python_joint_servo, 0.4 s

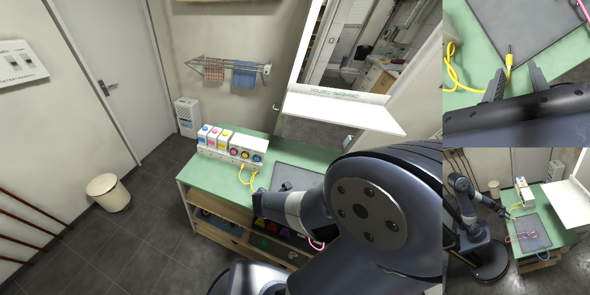R joints -30 18 130 99 -32 127, 395 61 78, 59 -27 -76, -41 -91 0, 40. Torso joints 498. Base. Camera 19 179 671, 71 22 -67, 30 -95 0
arm.servo_j([-0.530, 0.314, 2.270, 1.731, -0.564, 2.208])
arm.gripper.move(0.040)
torso.move(0.498)
base.move(0.000, 0.000, 0.000)

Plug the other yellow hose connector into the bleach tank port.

arm.servo_j([-0.473, 0.454, 2.102, 2.006, -0.565, 2.041])
arm.gripper.move(0.036)
